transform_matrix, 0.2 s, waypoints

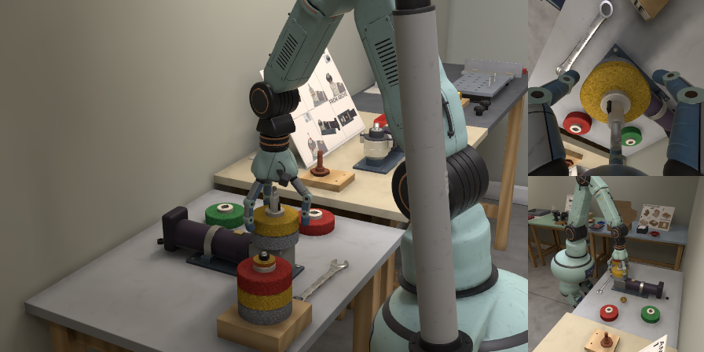R 335 -98 137, 1 1 -100, 98 19 1, 115, tips 0 -65 146, 57 33 147, -57 33 147. Base. Camera -313 1078 747, 46 -81 -36, -87 -49 -2
matrix: -0.194 0.981 0.006 0.335 0.981 0.194 0.007 -0.098 0.006 0.008 -1.000 0.137; gripper: 0.115; thumb: 0.000 -0.065 0.146; index: 0.057 0.033 0.147; middle: -0.057 0.033 0.147
base: 0.000 0.000 0.000

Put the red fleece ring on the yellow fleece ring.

matrix: -0.194 0.981 0.006 0.335 0.981 0.194 0.007 -0.098 0.006 0.008 -1.000 0.157; gripper: 0.122; thumb: 0.000 -0.069 0.146; index: 0.060 0.035 0.147; middle: -0.060 0.035 0.147
